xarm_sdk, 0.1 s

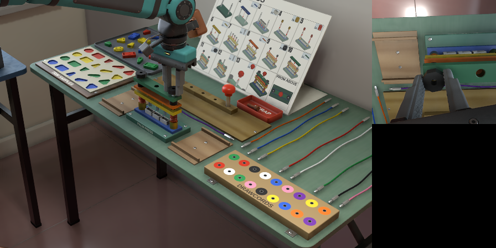R 679 -31 136, 0 0 -100, -23 97 0, 28. Base. Camera -113 -1031 811, 55 65 -52, 77 -64 1
arm.set_servo_cartesian([678.7, -31.2, 136.3, -180.0, -0.2, -166.7])
arm.set_gripper_position(213)
base.move(0.0, 0.0, 0.0)

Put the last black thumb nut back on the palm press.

arm.set_servo_cartesian([678.9, -30.8, 135.1, -180.0, -0.3, -202.2])
arm.set_gripper_position(113)
base.move(0.1, 0.0, 0.0)
